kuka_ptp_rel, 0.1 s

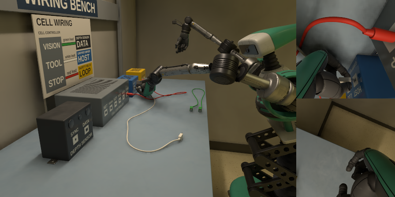R joints 147 44 -92 32 -86 110 -87, 642 -449 219, 32 67 -67, -1 -71 -71, 16, tips 17 25 107, 17 69 108, 7 44 74, -10 40 66, -21 39 59. L joints 138 17 -128 64 152 -28 162, 802 -6 52, 76 -65 -4, 16 13 98, 0, tips 12 -38 124, 17 -58 126, 6 -45 64, -10 -42 58, -21 -41 52. Torso joints 78. Base. Camera 471 1157 370, 22 -93 -30, -97 -23 0

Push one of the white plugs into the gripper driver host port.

R: PTP_REL {A1 0.03, A2 -0.04, A3 0.00, A4 -0.09, A5 -0.01, A6 0.02, A7 -0.05}
R: GRIP(17.0)
L: PTP_REL {A1 -0.33, A2 0.09, A3 0.54, A4 -0.25, A5 -0.79, A6 -0.23, A7 0.35}
